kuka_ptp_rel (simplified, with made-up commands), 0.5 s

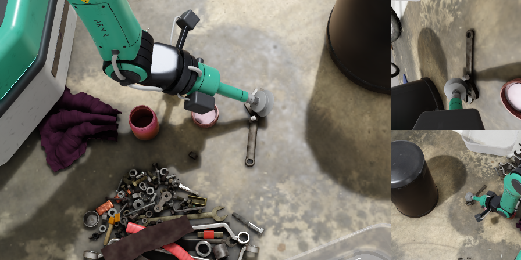R joints 11 80 31 63 -13 -47 91, 622 -67 15, 79 1 -62, -62 -1 -79, 40. Torso joints 115. Camera 570 -417 895, -8 32 -94, 99 9 -5

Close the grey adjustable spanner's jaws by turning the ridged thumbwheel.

PTP_REL {A1 -1.19, A2 -0.10, A3 -1.73, A4 2.53, A5 1.39, A6 -0.67, A7 -0.31}
SET_torso({t1 -2.4})
